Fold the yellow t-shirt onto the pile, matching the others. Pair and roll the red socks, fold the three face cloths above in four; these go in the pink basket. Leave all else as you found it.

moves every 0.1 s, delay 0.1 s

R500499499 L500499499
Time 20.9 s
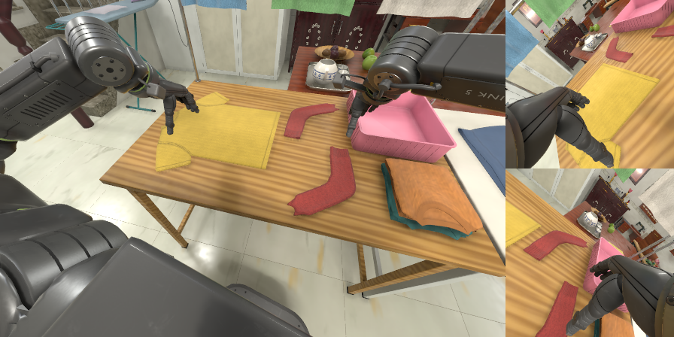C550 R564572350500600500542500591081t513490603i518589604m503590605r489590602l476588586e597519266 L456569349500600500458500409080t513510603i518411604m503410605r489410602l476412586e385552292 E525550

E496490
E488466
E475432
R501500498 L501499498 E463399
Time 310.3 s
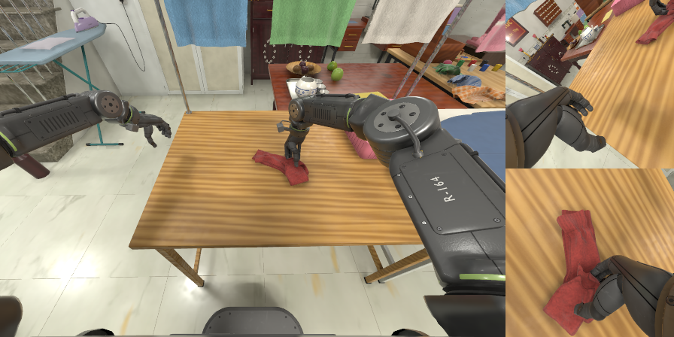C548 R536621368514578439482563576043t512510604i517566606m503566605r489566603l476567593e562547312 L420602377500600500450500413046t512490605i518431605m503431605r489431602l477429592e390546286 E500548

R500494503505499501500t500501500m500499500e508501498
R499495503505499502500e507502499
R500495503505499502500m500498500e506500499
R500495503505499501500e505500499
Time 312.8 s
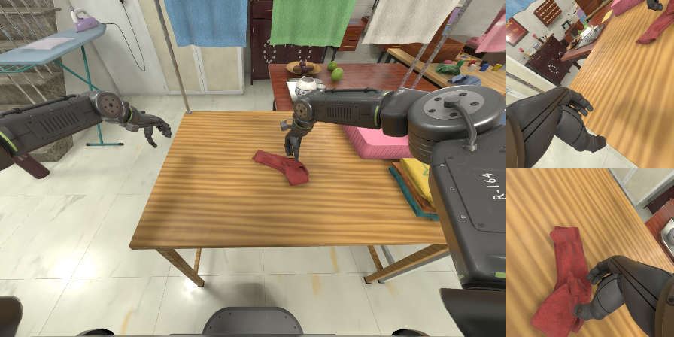C548 R536615371510591460478541589045t513511605i518568605m504568605r489569602l477570592e576540308 L420603377500600500450500413046t512490605i518431605m503431605r489431602l477429592e389546286 E500548

R501492492518500505500e531496486
R502494491518500505500e532501485
R502495489518500505500e530501485
R503495487518500505500
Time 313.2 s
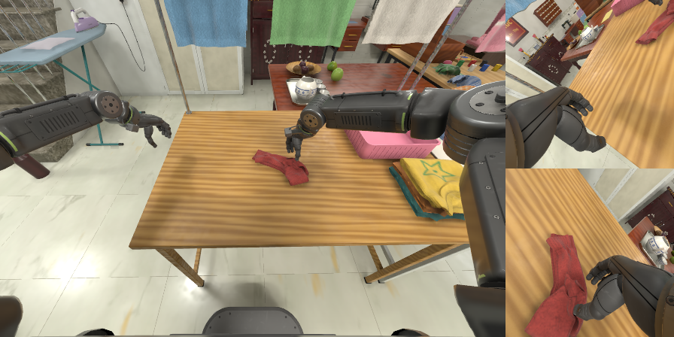C548 R536613370506598479477522595045t513511605i518568605m504568605r489569602l477570592e586537304 L420603377500600500450500413046t512490605i518431605m503431605r489431602l477429592e390546286 E500548

R503496485518500505500
R504497482518499505500
R504498481517499505500
R503499483515499504500
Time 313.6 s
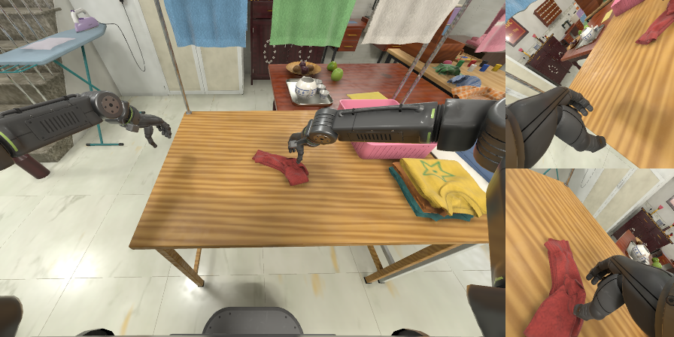C548 R537612367501600498476502597045t513511605i518568605m504568605r489569602l477570592e594537299 L420603377500600500450500413046t512490605i518431605m503431605r489431602l477429592e390546286 E500548

R503499486512500504500
hold
R501499494504500502500
hold
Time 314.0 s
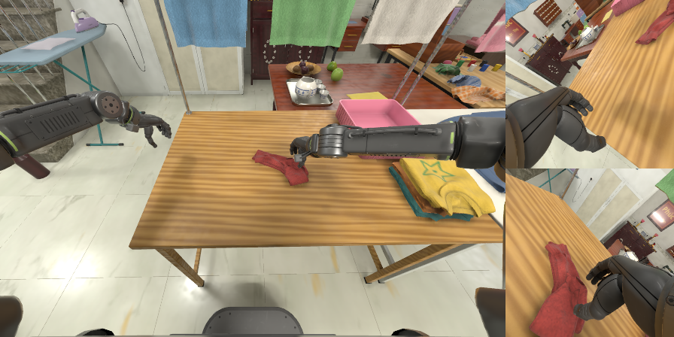C548 R537612363497599512476487596045t513511605i518568605m504568605r489569602l477570592e601541294 L420603377500600500450500413046t512490605i518431605m503431605r489431602l477429592e389546286 E500548

R500499498501500500500
R500500499
hold
hold
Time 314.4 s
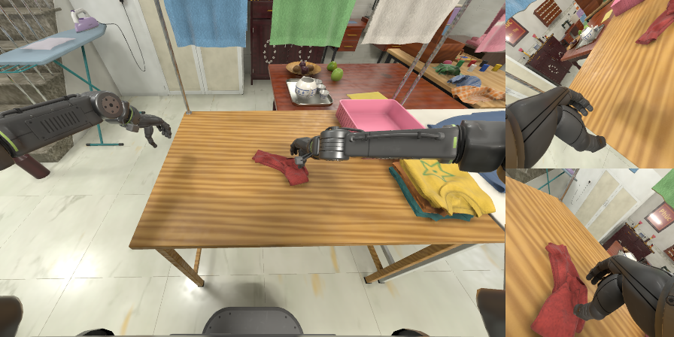C548 R537612362496599514476486596045t513511605i518568605m504568605r489569602l477570592e602541294 L420603377500600500450500413046t512490605i518431605m503431605r489431602l477429592e389546286 E500548

R499500502499499500500t500497500i500503500m500503500r500503500l500503500
R498501506497499499500t500496500m500504500
R496504511495498499500t500497500i500503500r500503500l500503500
R495506514494497498500
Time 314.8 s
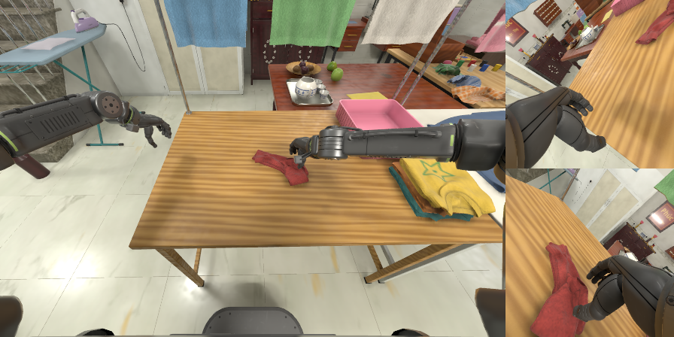C548 R537612364497599512475487596050t513508605i518571605m504571605r489571602l476573592e601541294 L420603377500600500450500413046t512490605i518431605m503431605r489431602l477429592e389546286 E500548

R495508514493497498500
R495509513492496498500l500501499e482502513
R497510510493497498500
R497512507494497498500
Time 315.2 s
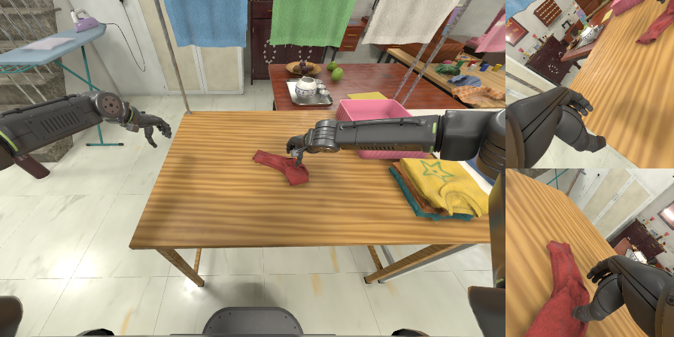C548 R536615368499600504471496596052t513507605i518571605m504572605r489572602l477574592e596540298 L420603377500600500450500413046t512490605i518431605m503431605r489431602l477429592e390546286 E500548

R498514504495498498500l500502499
R499516503496499499500l500501499
R500515502497499499500l500502499
R500513501498499499500
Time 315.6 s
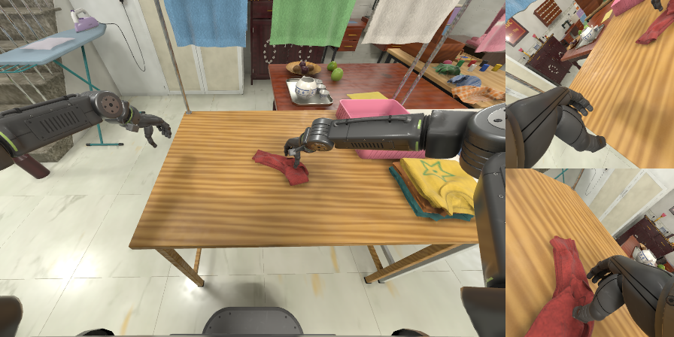C548 R535619369500600498469502595052t513507605i518571605m504572605r489572602l478571593e592542301 L420603377500600500450500413046t512490605i518431605m503431605r489431602l477429592e390546286 E500548

hold
Rl499503499
hold
hold
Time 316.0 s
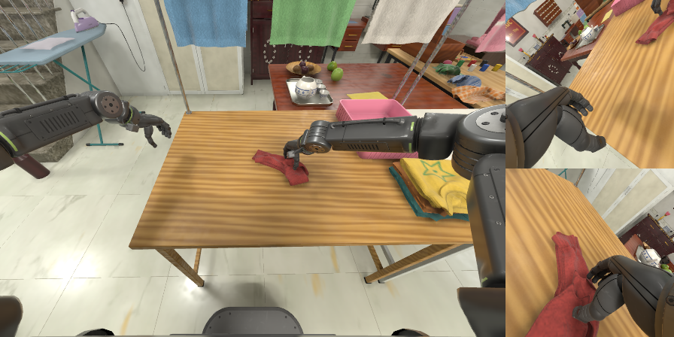C548 R535622370501600497469503595052t513507605i518571605m504572605r489572602l478571593e591544302 L420603377500600500450500413046t512490605i518431605m503431605r489431602l477429592e389546286 E500548

R501501496498500500500t500502500i500497500m500497500r500497500l499502499
R502502494497500500500t500504500i500495500m500495500r500495500l499500499
R502502494496500499500t500504500i500495500r500495500l499500499
R502501494496500499500t500504500i500495500m500495500r500495500l500501499
R502500495496500499500t500504500i500495500m500495500r500495500l500502498
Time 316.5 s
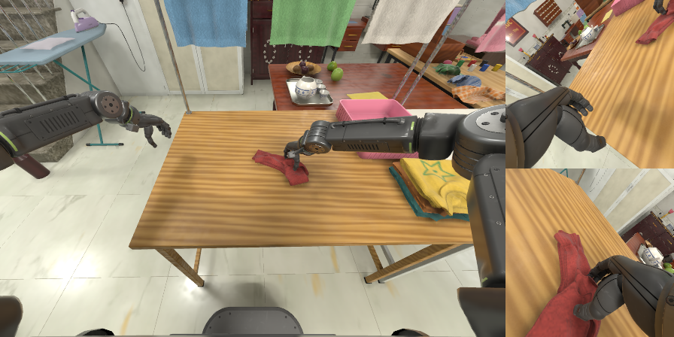C548 R535623368502600494469506595044t513511605i518567605m504567605r489567602l477568593e591544302 L420603377500600500450500413046t512490605i518431605m503431605r489431602l477429592e389546286 E500548

R502500496496500499500t500504500i500495500r500495500
R502500496496500499500t500504500i500495500m500496500r500495500l499506498
R501499496496500499500t500504500i500495500m500496500r500495500
R501499497496500499500t500505500i500495500m500496500r500495500
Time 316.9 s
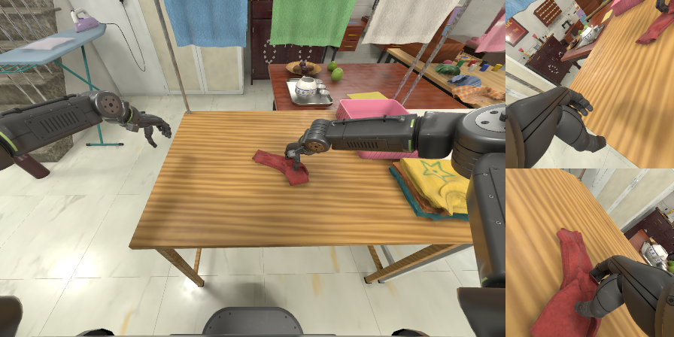C548 R536623367503599490469511594034t513515605i518561605m504562605r489561602l477573592e591543302 L420603377500600500450500413046t512490605i518431605m503431605r489431602l477429592e389546286 E500548

R501499497496500498500t500505500i500495500m500496500r500494500
R501499497496500498500t500505500i500495500m500496500r500494500
R501499497496500498500t500505500i500495500m500496500r500494500
R501499498496500499500t500505500i500495500m500496500r500494500
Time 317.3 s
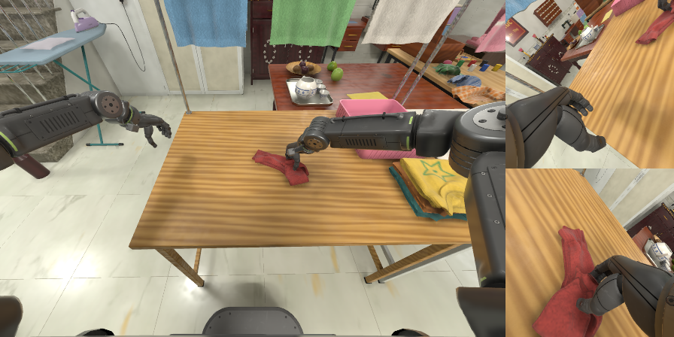C548 R536623366505599485469516594023t513521605i518554605m504557605r489554602l477575591e590543302 L420603377500600500450500413046t512490605i518431605m503431605r489431602l477429592e389546286 E500548

R501499498496500499500t500505500i500495500m500496500r500494500
R501499498496500499500t500504500i500495500m500496500r500494500
R500499498496500499500t499505500i500495500m500496500r500494500
R500499498496500499500t499505500i500494500m500496500r500494500
